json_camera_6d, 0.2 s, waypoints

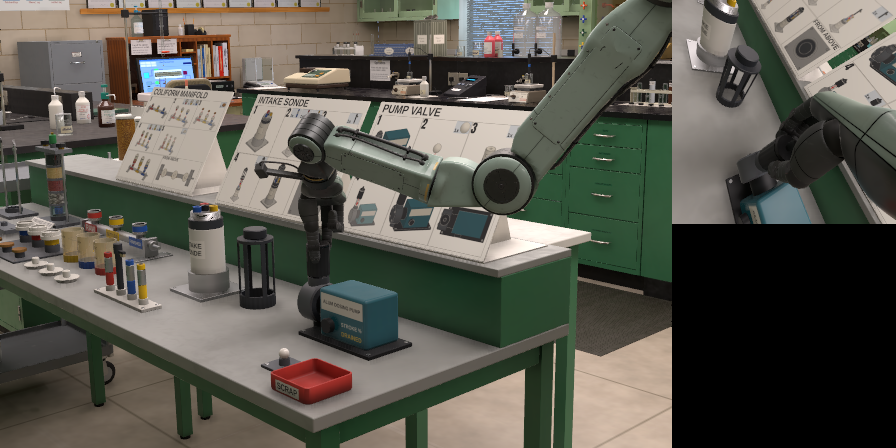R -35 50 1772, 3 98 21, 14 -21 97, 36, tips 20 28 149, 31 82 150, 8 83 150, -13 49 70. Base. Camera 578, -2 -98 -21
{"arm": {"position": [-0.035, 0.050, 1.772], "rotation": [-0.990, 0.003, 0.143, 0.139, -0.208, 0.968], "gripper": 0.036, "thumb": [0.020, 0.028, 0.149], "index": [0.031, 0.082, 0.150], "middle": [0.008, 0.083, 0.150], "ring": [-0.013, 0.049, 0.070]}, "base": [0.000, 0.000, 0.000]}

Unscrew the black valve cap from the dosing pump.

{"arm": {"position": [-0.035, 0.049, 1.771], "rotation": [-0.980, 0.065, -0.190, -0.199, -0.199, 0.960], "gripper": 0.020, "thumb": [0.022, 0.058, 0.140], "index": [0.029, 0.068, 0.146], "middle": [0.007, 0.069, 0.145], "ring": [-0.013, 0.050, 0.068]}, "base": [0.000, 0.000, 0.000]}
